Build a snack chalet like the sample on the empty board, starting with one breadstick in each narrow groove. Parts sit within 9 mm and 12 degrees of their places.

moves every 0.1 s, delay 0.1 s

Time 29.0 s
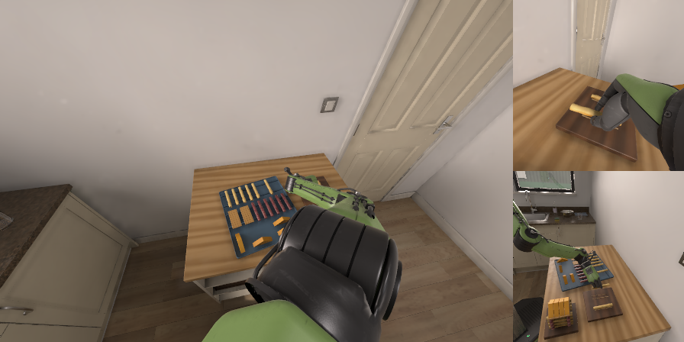C546 R573684397506589545596482522004t516532624i516559625m507543567r490541559e572609312 E448546

R519510495501503501500
R510505497
R503502499500501500500
R500500500
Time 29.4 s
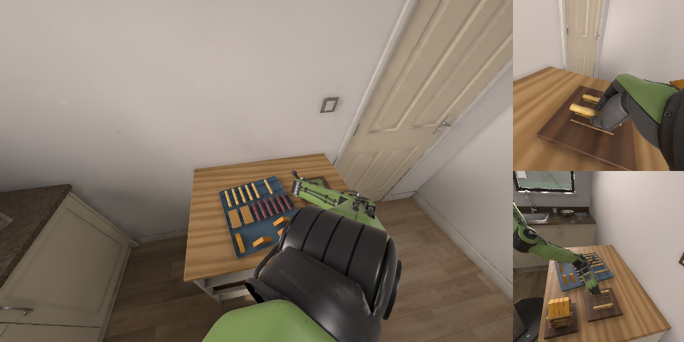C546 R580687396507588546597483518004t516532624i516559625m507543567r490541559e573609311 E448546

hold
hold
hold
R500505500501500502500
R500510501501500504500
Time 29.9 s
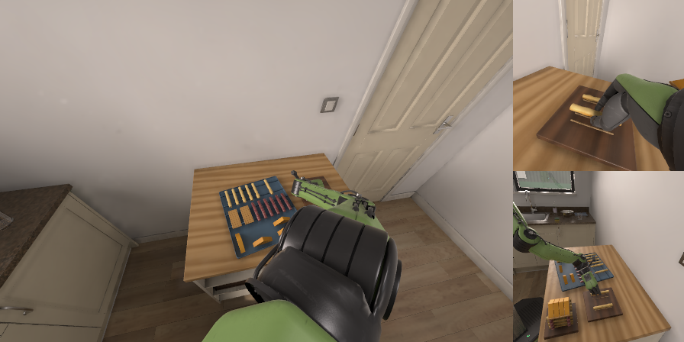C546 R580687396507588546597483517004t516532624i516559625m507543567r490541559e573609311 E448546

R500512500500500504500
R500509501499500502500
R500507500
R500505500499500500500
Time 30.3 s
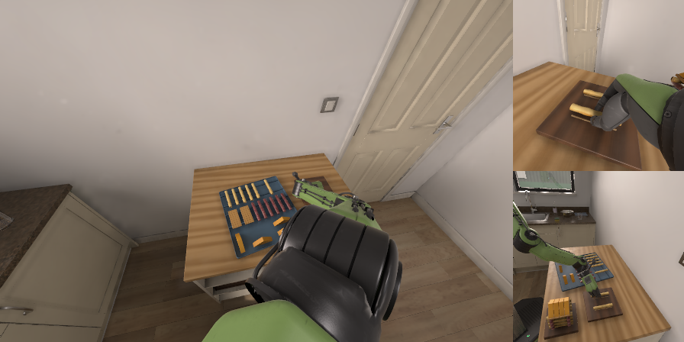C546 R580692396503589546598488517004t516532624i516559625m507543567r490541559e571611311 E448546

R500503500499500500500
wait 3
Rt500503499i500498499
Rt500499500i500499500
Rt500499500i500502500
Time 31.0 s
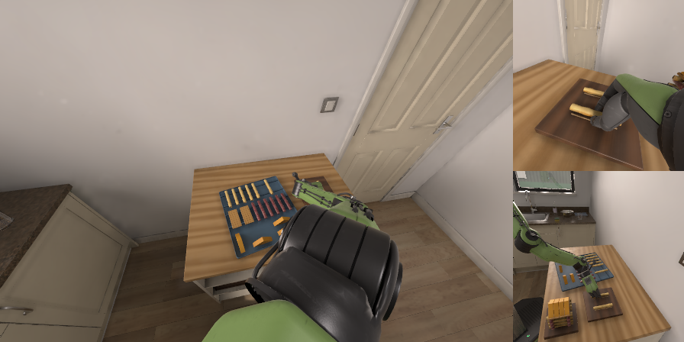C546 R580693396503589545598488517004t515532624i516559625m507543567r490541559e570612311 E448546

Rt500497500i500503500
Rt500497500i499504500
Ri499504500
Rt500499500i500504500m500500502r500499503
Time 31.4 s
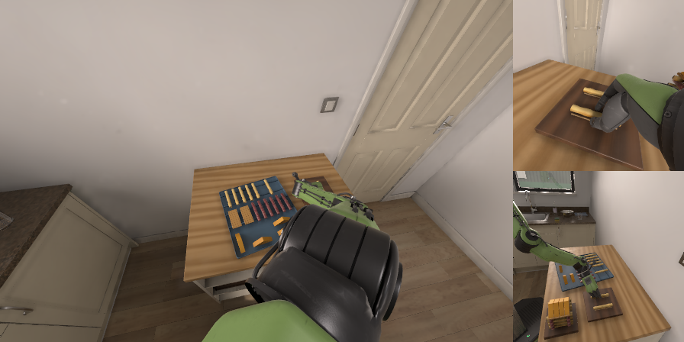C546 R580693396503589545598488517009t515529624i516562625m507543567r490541559e570612311 E448546

Rm500500505r500499505
Ri500501500r500499505
Rm499500504r500500503
Rr500500502
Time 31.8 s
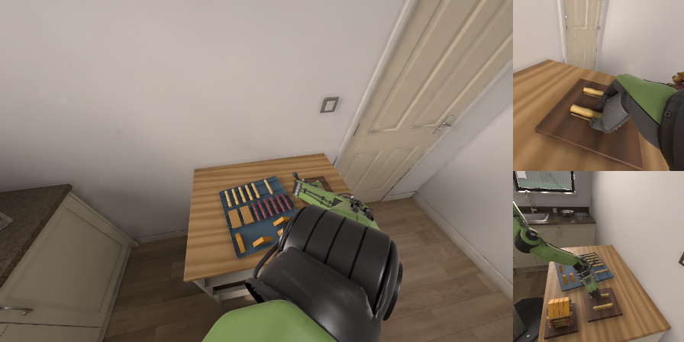C546 R580693396503589545598488517011t515528624i516566625m507543571r490540564e570612311 E448546

Rm500500502
hold
R499495499501500500500t500502500i500497500
R497486498503499499500t501506499i501493498m500500498r500500498
R487481494501498497500t500500501i499500500m500501500r500501500
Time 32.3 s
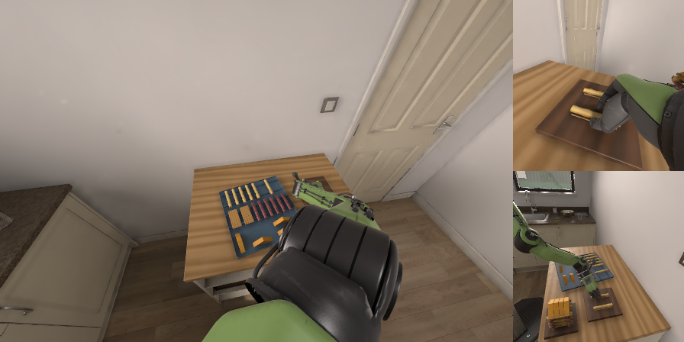C546 R580692396503589546598488517009t515529624i515564625m507543574r490540566e570612311 E448546

R470484487496497495500r500500501
R456490483490498494500t499497501i499504501r500500501
R449495481485499494500t500499500
R448498481483500495500
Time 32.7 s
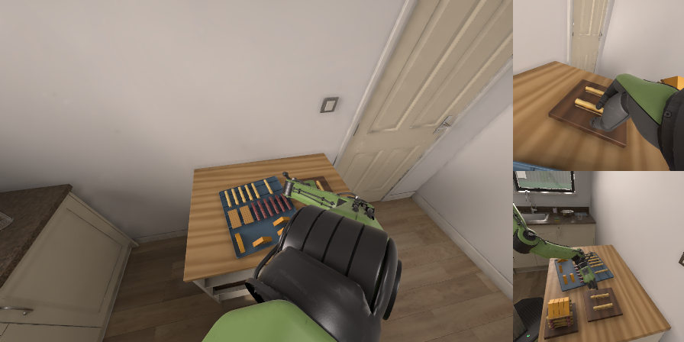C546 R567686390508592539596482522011t515528625i515565625m507544574r490540566e572611310 E448546

R450500482482501497500
R453501483481501498500
R455501484481500499500
R457502484481500501500
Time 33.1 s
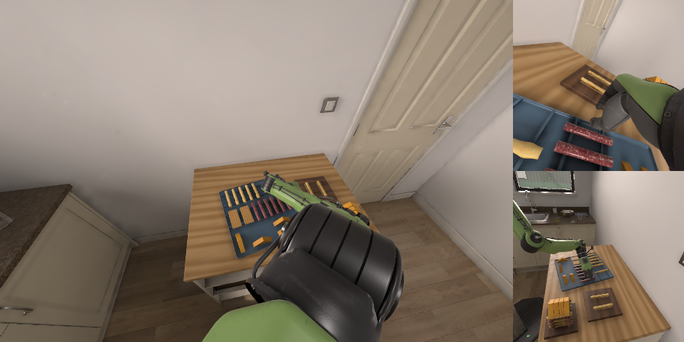C546 R547686382512598514595484526011t515528625i515565625m507544574r490540566e560618311 E448546

R458502485481499501500
R459502485482498502500
R460501486483497503500
R465501487485496503500
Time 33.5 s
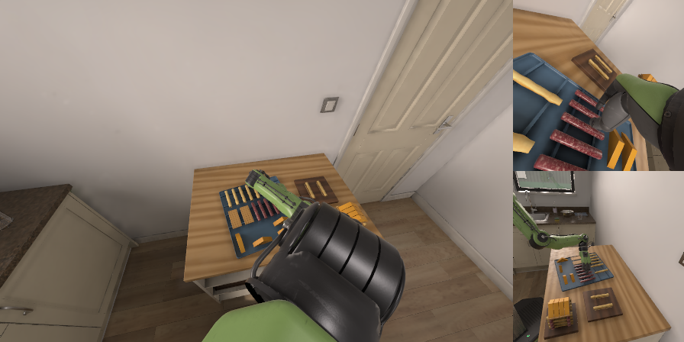C546 R530686374511599488595494531011t515528625i515565625m507544574r490540566e545623313 E448546

R472501490488496503500
R482501493492497502500
hold
R498500500
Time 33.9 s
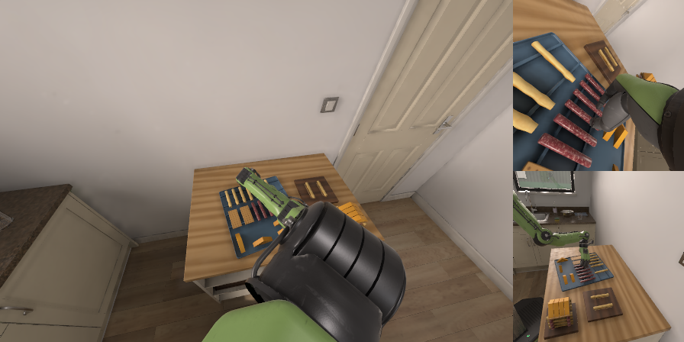C546 R520686370508596473593502536011t515528625i515565625m507544574r490540566e535624315 E448546

hold
hold
R500506499
R501511498500501501500
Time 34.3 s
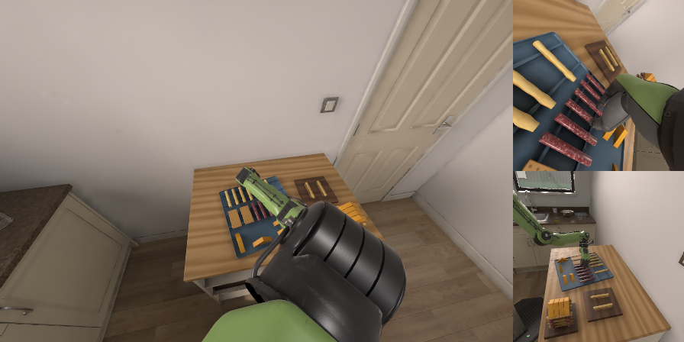C546 R519687370508596473593502536011t515528625i515565625m507544574r490540566e534624315 E448546

R501514498
R500514499
R500512499501500501500
R500510500501500501500
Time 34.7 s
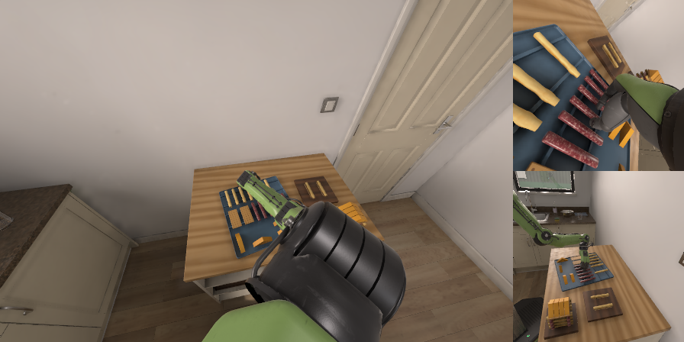C546 R520692370506596473594504535011t515528625i515565625m507544574r490540566e533624314 E448546

R500508500
R500506500500500501500
hold
hold
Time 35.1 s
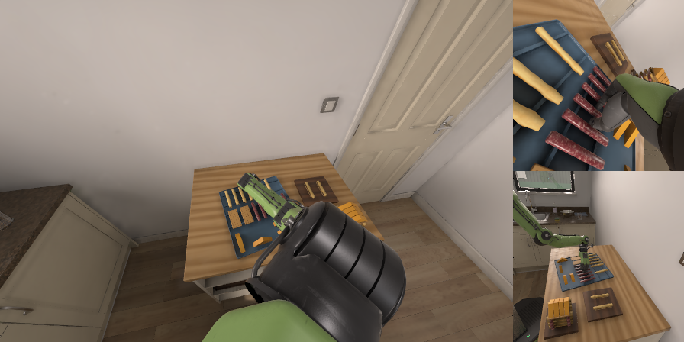C546 R520695370505596474594505535011t515528625i515565625m507544574r490540566e532624314 E448546

hold
Rt500506500i501495500
hold
Rt500506500i501494500
R500500500t500502499i500498499
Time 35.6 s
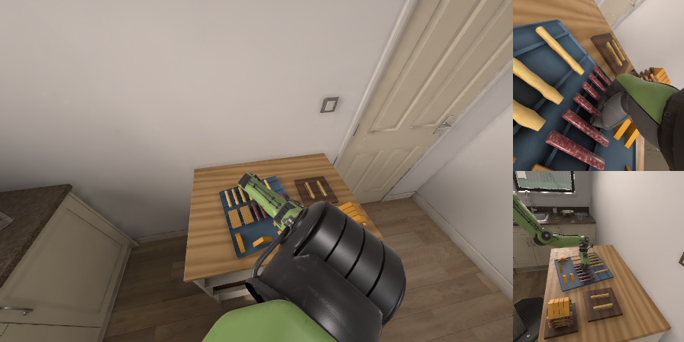C546 R520695370505596474594505535004t515533625i516561626m507544574r490540566e532624314 E448546

Rt500505498i500494498m500499499r500500498
Rt500506498m500500497r500500497
Ri501495499r500500497
Rm500500497r500500497
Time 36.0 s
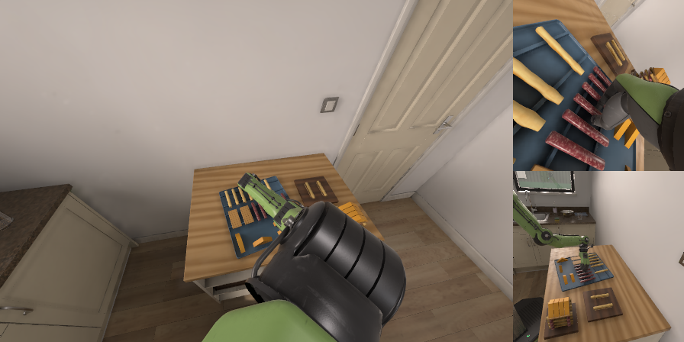C546 R520695370505596474594505535003t515534624i516560625m507544572r490540564e532624314 E448546

Rm500500497r500500497
Rm500500497
Rm500500497r500501498
R500495500500500499500
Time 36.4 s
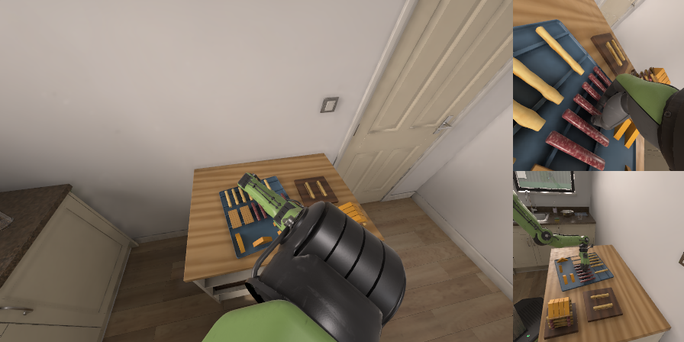C546 R520695370505596474594505535003t515534624i516560625m507544568r490540560e532624314 E448546

R501486501500499498500
R509480503502495498500
R521482505504489497500
R530488506505485497500
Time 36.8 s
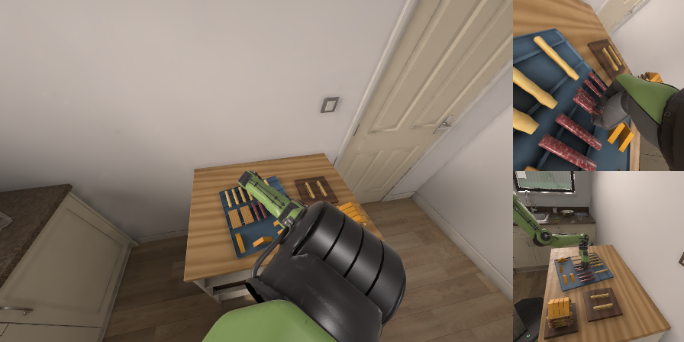C546 R522690371509597476592502539003t515534624i516560625m507544567r490541559e536624313 E448546

R531493507506483497500
R528496507506483498500
R525497506506483498500
R523498506506483499500
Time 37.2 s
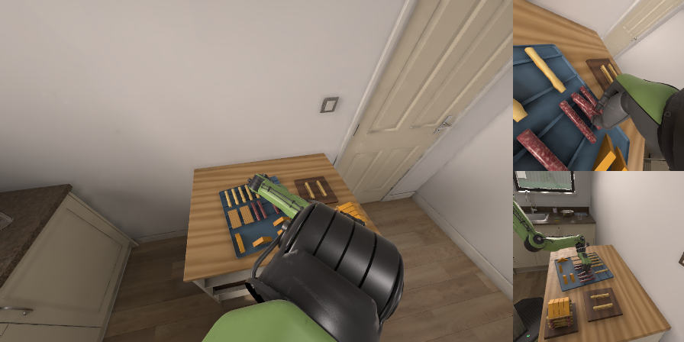C546 R534687374517598487580494560003t515534624i516560625m507544567r490541559e551623310 E448546

R523499505505482499500
R523499505504482499500
R523499505504482498500
R522499505503482498500
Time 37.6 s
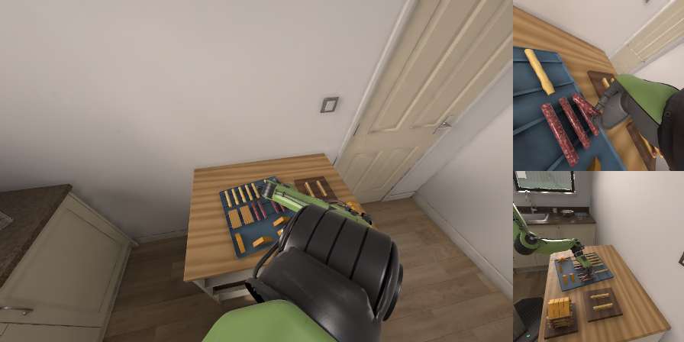C546 R544687377521598499562488577003t515534624i516560625m507544567r490541559e566617307 E448546

R522499505502482498500
R522498506501482498500
R524498506501482497500t501505499
R525499506500482497500
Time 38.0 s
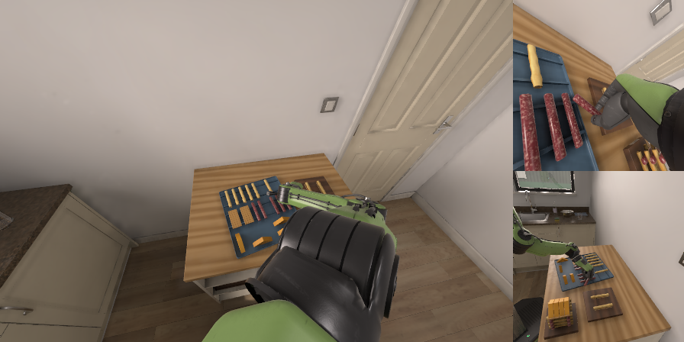C546 R554686379523597507539484590003t515534624i516560625m507544567r490541559e578608307 E448546

R525499507499482497500
R526499507498483496500
R527499507497483496500
R530499508496483496500
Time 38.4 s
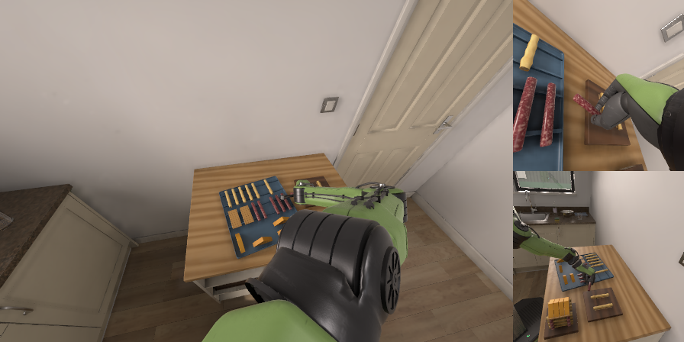C546 R565686382525596511515485598003t515534624i516560625m507544567r490541559e586597309 E448546

R533498509495482497500
R536497510495484497500
R538497511495486499500
R535498511496490500500
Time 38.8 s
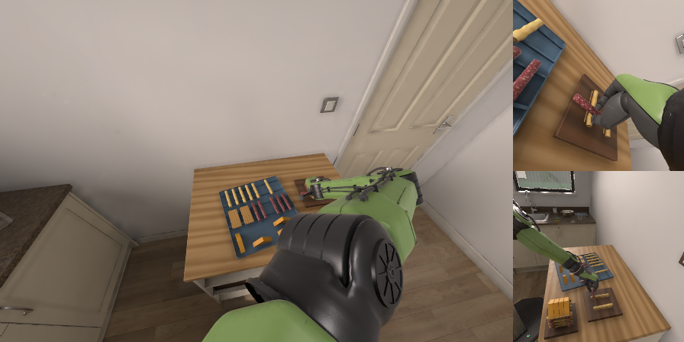C546 R579685386527596511490492599003t515534624i516560625m507544567r490541559e590585313 E448546

R529499509498494501500
R519499505
R508499502500499500500
hold
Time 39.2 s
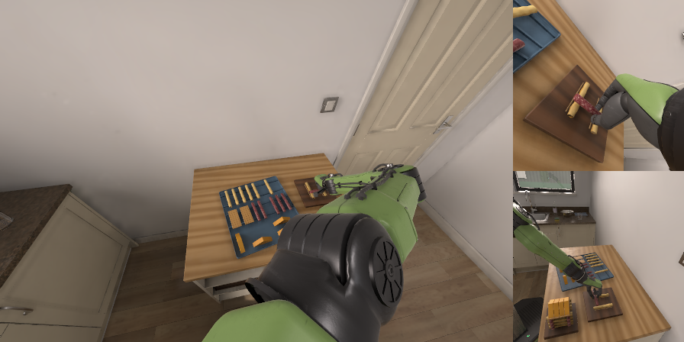C546 R590685389525596510483495598003t515534624i516560625m507544567r490541559e590583314 E448546

hold
hold
hold
R501505500501500500500
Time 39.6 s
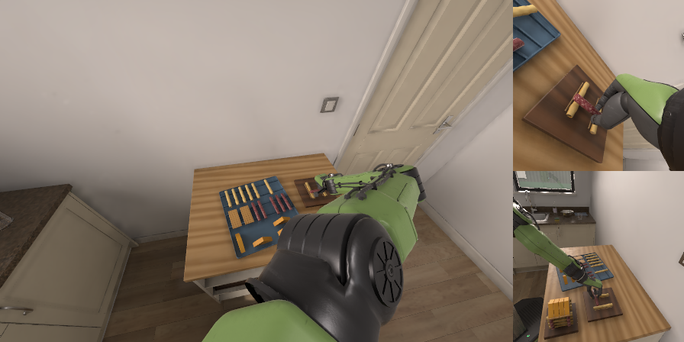C546 R590685390526596510482495598003t515534624i516560625m507544567r490541559e590583314 E448546

R501511500
R500512499501500500500
R499510500501500500500
R499508500
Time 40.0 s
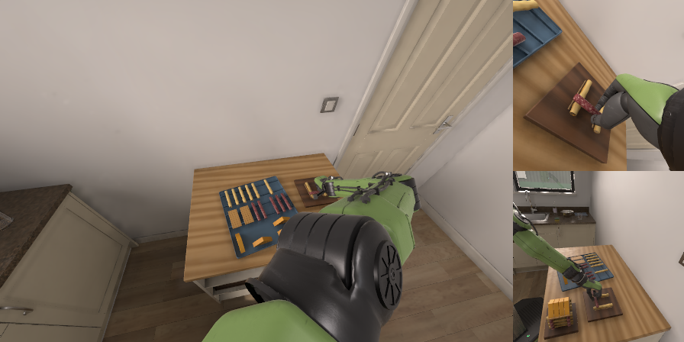C546 R590688390526596511482493598003t515534624i516560625m507544567r490541559e589588312 E448546

R499506500
R500503500500499500500
hold
hold
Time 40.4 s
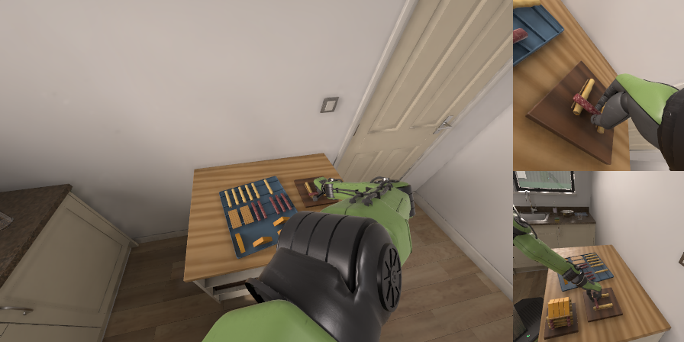C546 R590691390525596512481493598003t515534624i516560625m507544567r490541559e588592310 E448546

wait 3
R499499500
hold
R500499500
hold
hold
Rt501503499i500496499
Rt500501500i500499500
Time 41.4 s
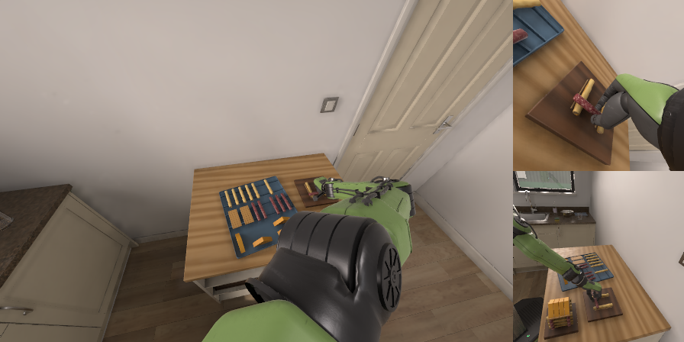C546 R590690390525596512481492598003t515534624i516560625m507544567r490541559e588592310 E448546

Rt500499500i500501500
Rt500498500i500502500
Rt500497500i500503500
Rt500497500i500504500
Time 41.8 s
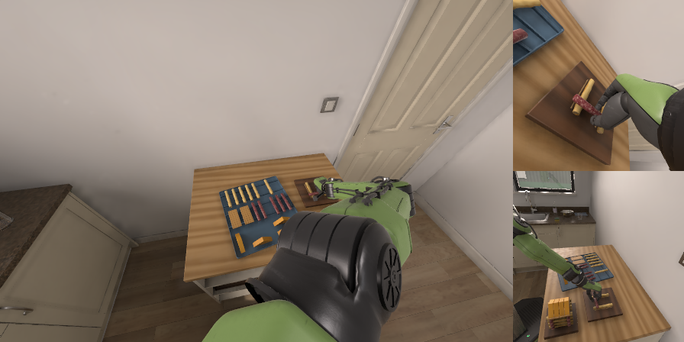C546 R590690390525596512481492598005t515532624i516562626m507544567r490541559e588592310 E448546

Rt500497500i500503500m500500502r500499502
Rm500499505r500499504
Ri499500500m500500505r500499505
Rm500499503r500500504
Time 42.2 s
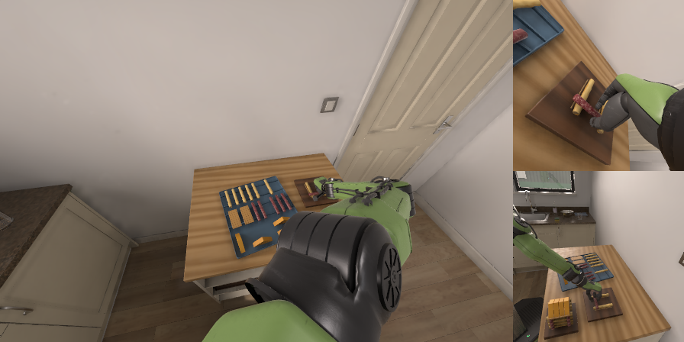C546 R590690390525596512481492598010t515529624i516565626m507543570r490540562e588592310 E448546

Rm499500502
Rm499500502
Rr500500501
R499498500t500499500
R498490500499501500500
R494483498499502500500
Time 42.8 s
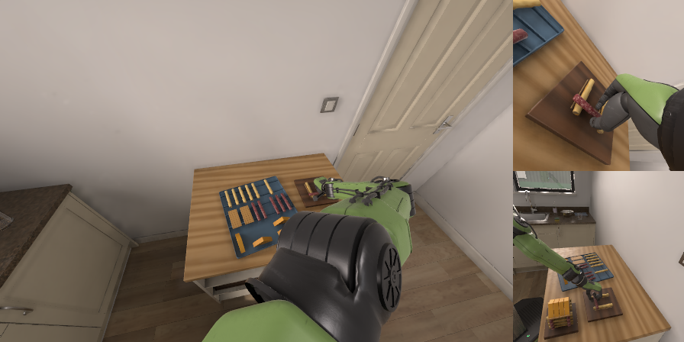C546 R590690390525596512481493598010t515529624i515565626m506543574r490540566e588592311 E448546

R481483495500505499500
R469488491502508498500
R464493489504511499500
R465498489506514501500
